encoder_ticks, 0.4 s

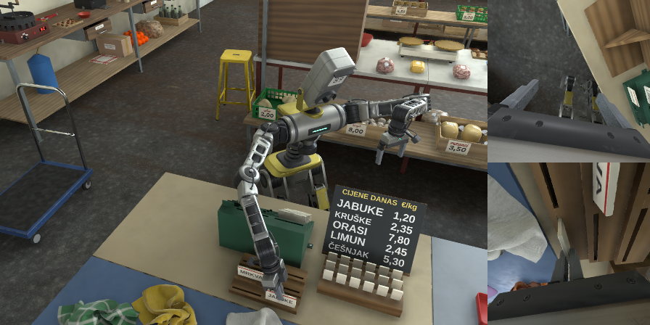R joints 87 48 -112 41 -58 58 120, 593 -462 58, 30 17 -94, -68 73 -8, 5. L joints 114 51 -86 115 114 -103 68, 358 188 297, 0 0 -100, 0 -100 0, 110. Torso joints 376. Base. Camera 1273 -933 1235, -73 35 -59, 44 90 0
3040,2600,775,2517,1392,2708,3416,5,3342,2624,1067,3362,3340,876,2824,110,376,0,0,2048

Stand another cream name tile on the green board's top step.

3094,2620,769,2552,1371,2744,3436,0,3342,2624,1067,3362,3340,876,2824,110,376,0,0,2048
